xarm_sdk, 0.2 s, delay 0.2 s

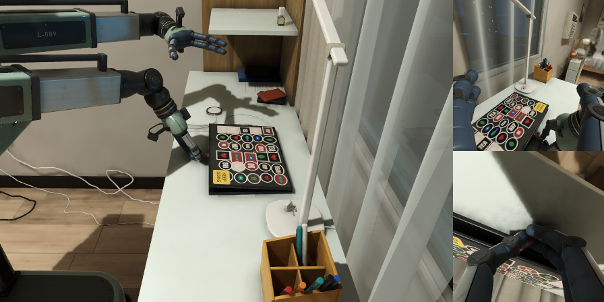R 539 250 22, 47 -3 -88, -42 87 -25, 0, tips 0 -9 145, 12 5 145, -12 9 147. L 550 361 282, 55 -83 -7, -84 -55 2, 126, tips 0 75 145, 12 -74 147, -12 -74 147. Camera 620 -584 605, 1 82 -57, 100 0 1
right.set_servo_cartesian([539.1, 250.0, 21.6, -164.4, 23.5, -148.1])
right.set_gripper_position(0)
right.move_thumb(0.0, -9.2, 145.2)
right.move_index(11.5, 5.2, 145.0)
right.move_middle(-11.5, 9.4, 146.8)
left.set_servo_cartesian([549.7, 361.0, 282.4, 165.5, -85.9, -42.2])
left.set_gripper_position(850)
left.move_thumb(0.0, 75.2, 145.4)
left.move_index(11.5, -74.1, 146.5)
left.move_middle(-11.5, -74.1, 146.5)

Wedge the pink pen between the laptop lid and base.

right.set_servo_cartesian([539.0, 250.0, 21.6, -164.4, 23.5, -148.1])
right.set_gripper_position(98)
right.move_thumb(0.0, -19.0, 145.5)
right.move_index(11.5, 14.5, 145.9)
right.move_middle(-11.5, 18.4, 147.2)
left.set_servo_cartesian([549.6, 361.0, 282.5, 165.7, -85.9, -42.4])
